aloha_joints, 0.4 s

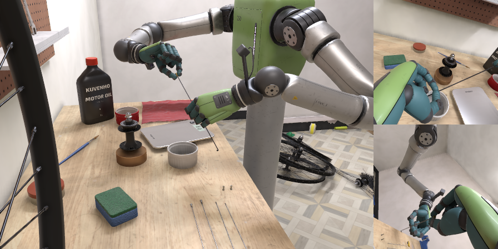R joints 80 17 -87 81 -11 59 55, 439 162 243, -13 84 -53, -72 29 63, 0, tips 15 39 124, 16 55 126, 6 44 72, -10 41 63, -21 40 58. L joints -21 55 25 128 83 -52 41, 426 285 159, 11 -76 -64, -99 -14 -1, 0, tips 18 -39 106, 19 -51 108, 7 -44 68, -10 -42 60, -22 -40 54. Camera 743 1043 469, -33 -86 -38, -93 36 0
[-0.370, 0.957, 0.436, 2.239, 1.445, -0.915, 0.717, 0.00, 0.018, -0.039, 0.106, 0.019, -0.051, 0.108, 0.007, -0.044, 0.068, -0.010, -0.042, 0.060, -0.022, -0.040, 0.054, 1.395, 0.305, -1.523, 1.418, -0.193, 1.024, 0.955, 0.00, 0.015, 0.039, 0.124, 0.016, 0.055, 0.126, 0.006, 0.044, 0.072, -0.010, 0.041, 0.063, -0.021, 0.040, 0.058]

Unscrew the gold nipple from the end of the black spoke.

[-0.371, 0.956, 0.437, 2.239, 1.446, -0.914, 0.716, 0.00, 0.019, -0.041, 0.105, 0.020, -0.049, 0.107, 0.007, -0.044, 0.068, -0.010, -0.042, 0.060, -0.021, -0.040, 0.054, 1.563, 0.147, -1.527, 1.265, -0.543, 1.412, 0.413, 0.00, 0.015, 0.041, 0.124, 0.016, 0.052, 0.125, 0.006, 0.044, 0.072, -0.010, 0.041, 0.063, -0.021, 0.040, 0.058]
